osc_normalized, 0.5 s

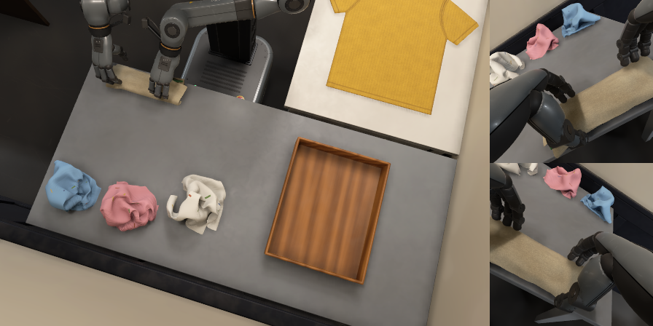R 383 -214 48, -3 17 -99, 100 0 -3, 66, tips 17 6 123, 27 88 125, 6 88 124, -16 88 121. L 381 -72 47, -1 -17 -99, -100 -1 2, 66, tips 17 -6 123, 27 -88 125, 6 -88 124, -16 -88 121. Base. Camera 783 347 1165, -19 -6 -98, -30 95 0

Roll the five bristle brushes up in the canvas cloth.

[0.005, 0.003, -0.034, 0.006, 0.075, 0.000, -0.38, 0.000, 0.000, 0.000, 0.000, 0.000, 0.000, 0.000, 0.000, 0.000, 0.000, 0.000, 0.000, 0.000, -0.003, -0.036, -0.007, 0.070, 0.000, -0.37, 0.000, 0.000, 0.000, 0.000, 0.000, 0.000, 0.000, 0.000, 0.000, 0.000, 0.000, 0.000, 0.000, 0.000, 0.000]
